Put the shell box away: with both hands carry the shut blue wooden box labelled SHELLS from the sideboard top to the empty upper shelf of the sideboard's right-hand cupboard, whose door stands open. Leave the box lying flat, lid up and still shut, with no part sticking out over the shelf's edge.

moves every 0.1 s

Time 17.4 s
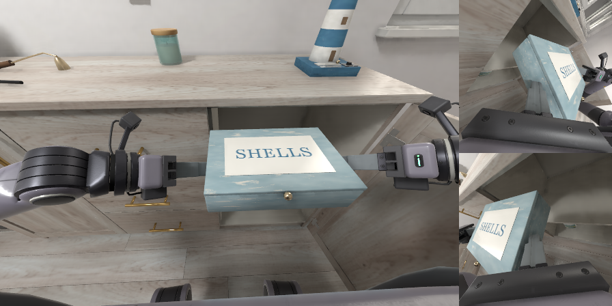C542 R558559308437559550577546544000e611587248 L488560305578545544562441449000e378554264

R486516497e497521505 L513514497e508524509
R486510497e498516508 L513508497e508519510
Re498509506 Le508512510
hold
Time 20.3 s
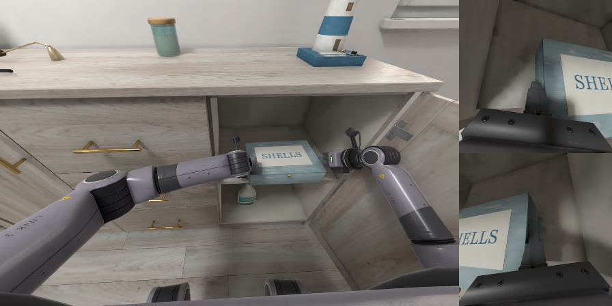C542 R587612359475573564597516519000e606590254 L515613357518573566598484490000e440566292

R484517510500497503500 L516514506
R485512503 L516509499
R485506500501497504500 L516502496
hold
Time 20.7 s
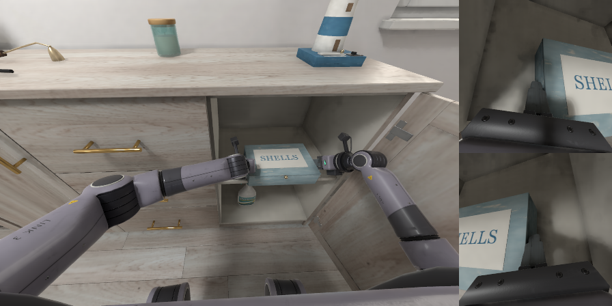C542 R587619361476573564597515519000e604591255 L515618360519572566598483490000e441568291

hold
hold
R493498500500497503500e497502502 L506500494500503498500
R501497499500498502500 L497500492
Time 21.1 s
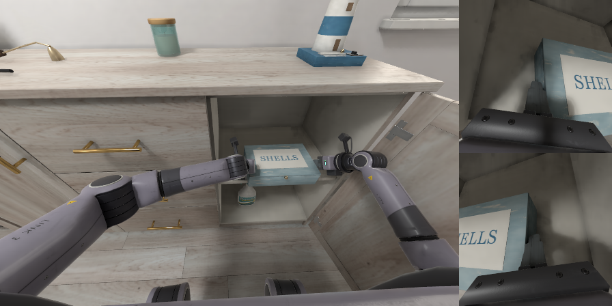C542 R587619361475573564597516520000e604591255 L515618358520572566598483489000e441568291

R507497489 L493500483500502499500
R511496477 L491499474500500500500
R509499467500500500500 L495500467
R502499465 L500500466
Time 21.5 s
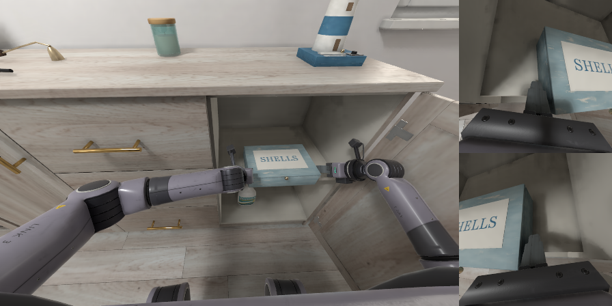C542 R591618350474572564597517520000e608591247 L513618347521572566598482488000e434570289

R492500472500499501500 L510500473500501499500
R485500484500498502500 L516499485500502498500
R487500507 L512500508
R490499527 L508499526
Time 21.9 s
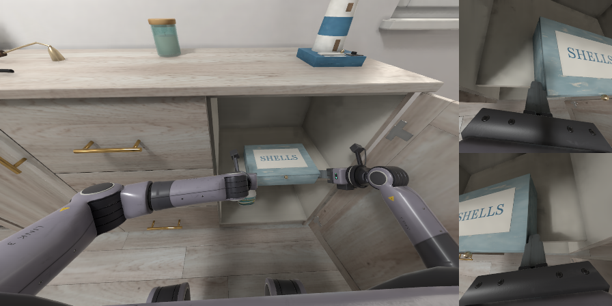C542 R588618348474572564597517520000e609592241 L516618345521572566598482488000e435572289

R490499535500498502500e487500535 L507500533
R490499531 L506500530
R490499524 L506499523
R491499517 L506499516
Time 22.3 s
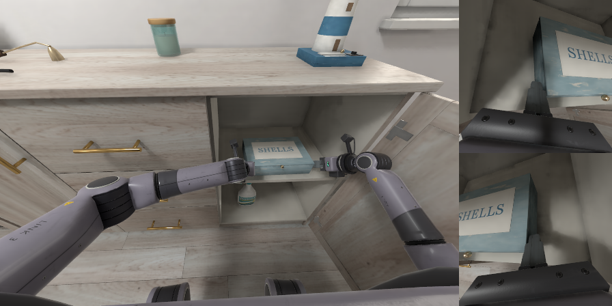C542 R588618360474573564596517521000e605591254 L515618357521572566598482488000e439568291

R492499509 L506499508
hold
hold
R501498501500500501500 L499499499500501499500
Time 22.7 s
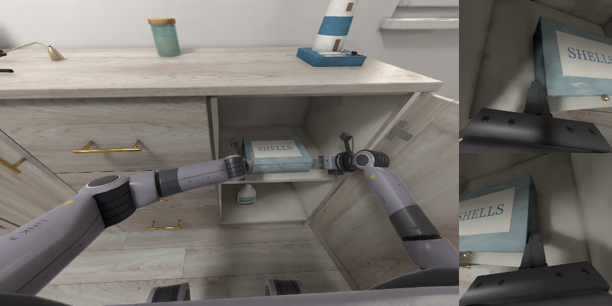C542 R588618361473572564596517521000e604590255 L515618358522572566598482488000e439568291

R508497499500500500500 L491497496500500500500
R510490490 L490491488
R506484478 L494484479
R503477469 L498477470
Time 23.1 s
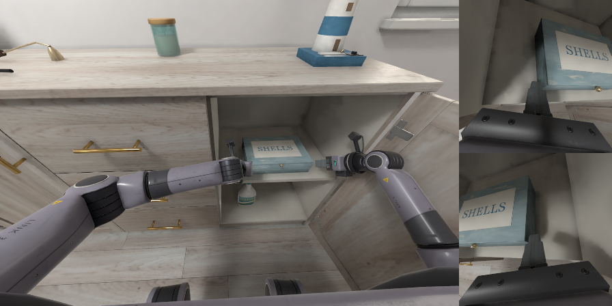C542 R591613355474572564596517520000e608589251 L512613351522572566598482488000e434568291

R502473464500500500540e514498472 L498473465500501499540
R500471462500499501540 L496471462500502498540
R498472463500498502540 L495471464500503496540
R497475468500498502540 L496474469500504496540
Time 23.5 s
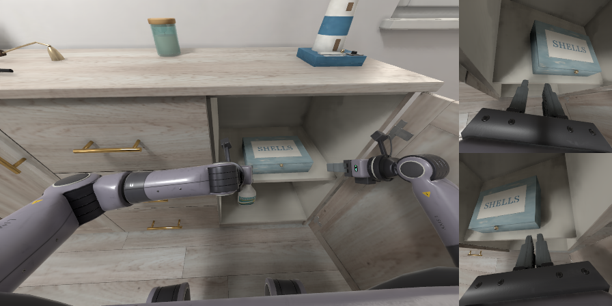C542 R591600339472572564596518522024e614588239 L511600336527570566596478484040e426566291

R497479474499498502540 L496479474499504496540
R498485481499498501540 L498485481499503497540
R498490488500499501540 L499490488500501498525
R499496494500499501516 L500495494500501499500
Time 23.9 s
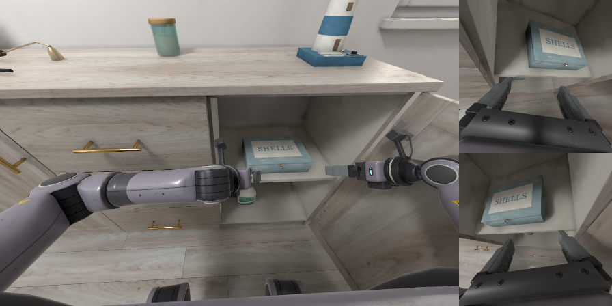C542 R590594332469571563595520523093e617586233 L510594328532569564595474480094e421565290

hold
hold
R500499501
hold
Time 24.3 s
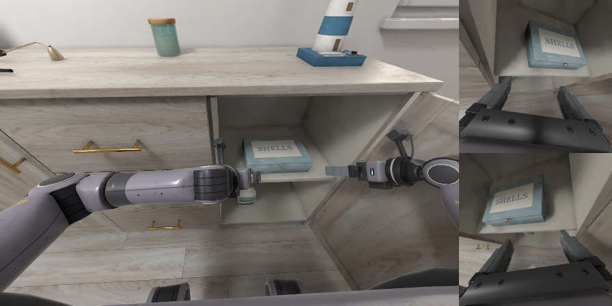C542 R590594332469571563595521524093e617586233 L510594328533570564594474480094e421565290

R500500500
hold
hold
hold
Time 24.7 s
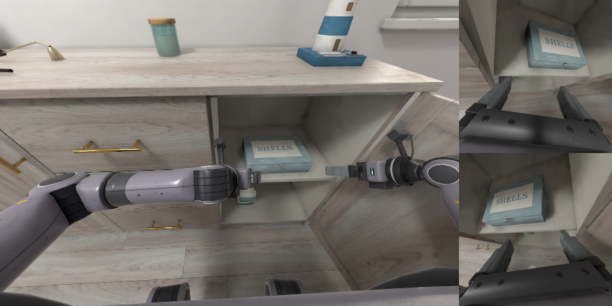C542 R590594332469571563595521524093e617586233 L510594328533570564594474480094e421565290

hold
hold
hold
hold
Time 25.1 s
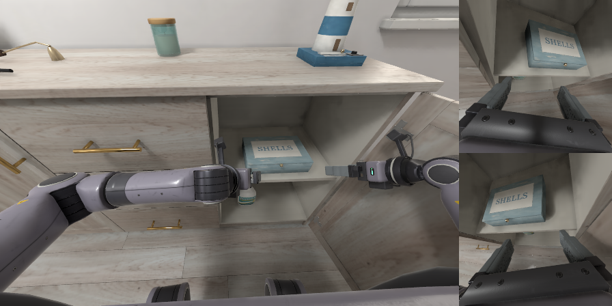C542 R590594332469571563595521524093e617586233 L510594328533570564594474480094e421565290

done
